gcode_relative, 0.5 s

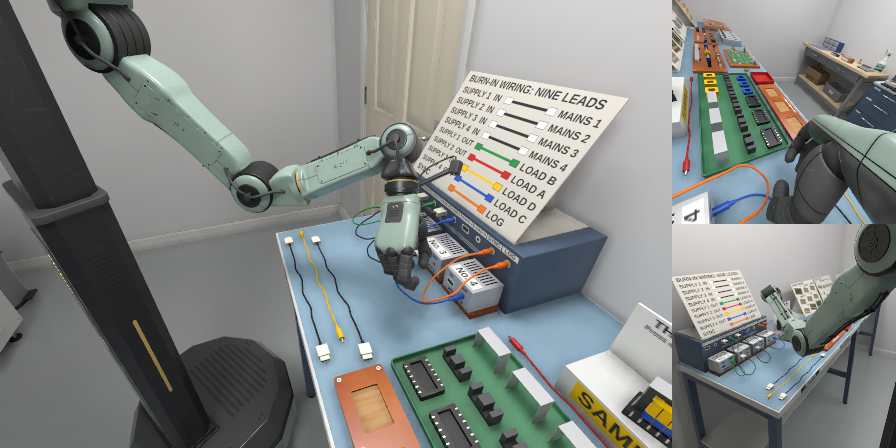R 262 -632 115, 14 -30 -94, -98 -15 -10, 17, tips 22 31 128, 23 82 130, 8 53 89, -13 48 79. Base. Camera -209 -826 547, 64 55 -53, 63 -77 -4

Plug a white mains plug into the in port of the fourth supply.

G91 G1 X-98.2 Y-14.9 Z-44.8 A-1.6 B2.5 C-19.6 S17.6
